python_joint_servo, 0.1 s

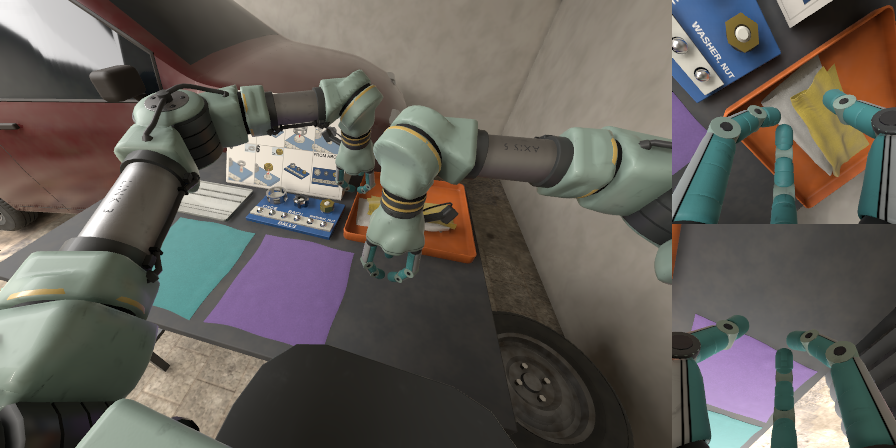R joints 102 11 -88 106 -113 110 57, 402 24 114, 0 0 -100, -100 -6 0, 30, tips 0 -45 147, 10 6 147, -10 6 147. L joints 104 26 -97 82 -124 97 30, 636 142 127, 32 2 -95, 95 5 32, 32, tips 0 49 147, 11 -6 147, -10 -5 146. Torso joints 242. Base. Head 18 42. Camera 106 26 484, 70 23 -67, 31 -95 0
right.servo_j([1.780, 0.188, -1.539, 1.858, -1.979, 1.927, 0.996])
right.gripper.move(0.030)
right.move_thumb(0.000, -0.045, 0.147)
right.move_index(0.010, 0.006, 0.147)
right.move_middle(-0.010, 0.006, 0.147)
left.servo_j([1.808, 0.453, -1.691, 1.432, -2.158, 1.697, 0.524])
left.gripper.move(0.032)
left.move_thumb(0.000, 0.049, 0.147)
left.move_index(0.011, -0.006, 0.147)
left.move_middle(-0.010, -0.005, 0.146)
torso.move(0.242)
base.move(0.000, 0.000, 0.000)
head.move(0.314, 0.732)

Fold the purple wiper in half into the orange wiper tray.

right.servo_j([1.769, 0.130, -1.538, 1.834, -1.988, 1.920, 1.032])
right.move_thumb(0.000, -0.044, 0.146)
left.servo_j([1.835, 0.583, -1.697, 1.614, -2.126, 1.753, 0.542])
left.move_index(0.010, -0.006, 0.147)
left.move_middle(-0.010, -0.005, 0.147)
